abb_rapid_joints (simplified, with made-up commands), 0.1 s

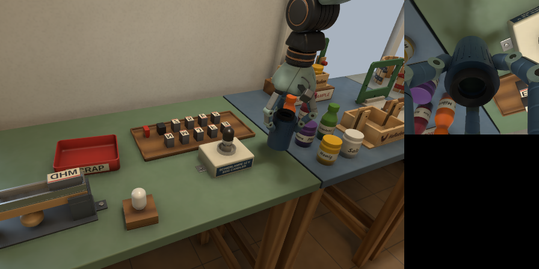R joints -19 31 105 -4 36 -32, 451 161 112, 1 0 -100, 59 81 1, 48, tips 0 -33 146, 29 17 146, -24 16 145. Torso joints 282. Base. Camera -115 437 453, 83 -12 -55, -10 -99 6
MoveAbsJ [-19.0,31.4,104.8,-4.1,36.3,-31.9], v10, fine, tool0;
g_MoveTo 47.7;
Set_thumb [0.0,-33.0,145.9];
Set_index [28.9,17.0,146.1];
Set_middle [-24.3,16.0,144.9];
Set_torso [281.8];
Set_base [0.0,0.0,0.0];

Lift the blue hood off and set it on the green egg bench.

MoveAbsJ [-18.8,34.6,104.8,-4.7,33.2,-11.6], v200, fine, tool0;
g_MoveTo 32.9;
Set_thumb [0.0,-1.8,131.9];
Set_index [-6.7,-9.6,122.1];
Set_middle [7.1,-3.0,125.1];
Set_base [-0.1,-0.2,0.0];
